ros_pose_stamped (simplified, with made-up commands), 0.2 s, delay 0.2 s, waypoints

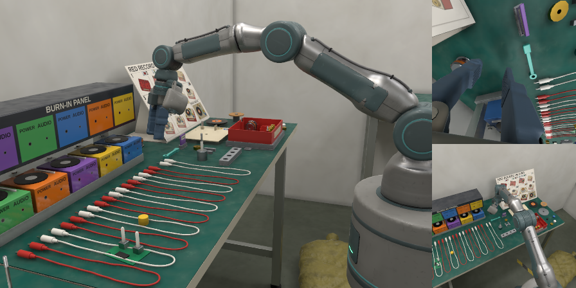R 776 -108 56, 13 15 -98, -73 68 1, 42. Base. Camera 272 995 382, 26 -92 -29, -96 -27 -1
pose: {position: {x: 0.7761, y: -0.1080, z: 0.0556}, orientation: {x: -0.396, y: 0.913, z: 0.043, w: 0.090}}
gripper: {position: 0.0420}
base: {forward: 0.0000, left: 0.0000, turn_left: 0.000}

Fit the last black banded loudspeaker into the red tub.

pose: {position: {x: 0.7959, y: -0.1233, z: 0.0556}, orientation: {x: -0.573, y: 0.813, z: -0.037, w: 0.094}}
gripper: {position: 0.0502}
